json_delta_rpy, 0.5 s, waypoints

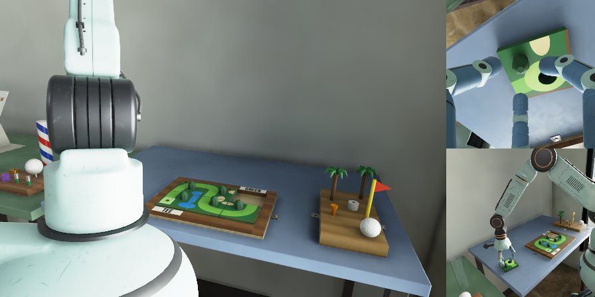R 442 191 64, 0 0 -100, 22 -98 0, 44, tips 0 -30 146, 26 15 147, -26 15 147. Base. Camera -491 -199 410, 96 0 -29, 1 -100 4

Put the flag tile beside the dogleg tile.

{"arm": {"position": {"x": -0.2, "y": 0.1, "z": -25.3}, "rotation": {"roll": 0.0, "pitch": 0.0, "yaw": -0.5}, "grip": 0.20, "thumb": {"thumb_x": 0.0, "thumb_y": 8.1, "thumb_z": 0.0}, "index": {"index_x": -6.9, "index_y": -3.5, "index_z": 0.0}, "middle": {"middle_x": 8.8, "middle_y": -5.2, "middle_z": 0.1}}, "base": {"forward": -0.1, "left": -0.2, "turn_left": 0.0}}
